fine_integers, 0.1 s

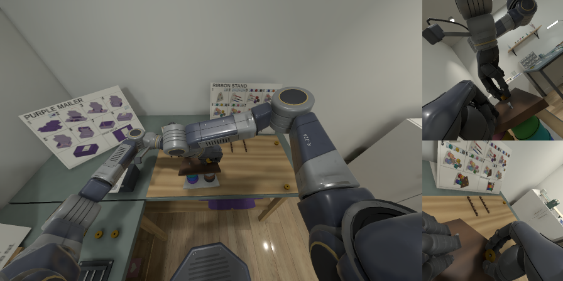R 440 -54 164, 1 -1 -100, 45 -89 1, 17, tips 16 30 124, 24 61 125, 6 62 125, -10 43 56, -22 42 51. L 483 14 154, -18 -69 -70, 18 67 -72, 0, tips 21 -44 80, 17 -48 125, 6 -44 75, -10 -40 66, -23 -38 59. Base. Camera 110 -12 642, 67 -10 -73, -15 -99 0
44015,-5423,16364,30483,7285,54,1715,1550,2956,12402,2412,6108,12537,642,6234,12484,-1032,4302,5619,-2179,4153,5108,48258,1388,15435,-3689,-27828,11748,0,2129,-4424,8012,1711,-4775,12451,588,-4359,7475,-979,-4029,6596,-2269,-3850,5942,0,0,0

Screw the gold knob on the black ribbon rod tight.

44127,-5406,16403,30481,7273,29,216,1792,4011,12145,2289,5589,12383,617,5816,12281,-1069,4261,5565,-2120,4107,5150,48280,1330,14293,-3652,-27905,11493,0,2097,-4387,7978,2114,-3163,11736,589,-4360,7467,-1021,-4053,6560,-2268,-3850,5935,-5,-7,-4
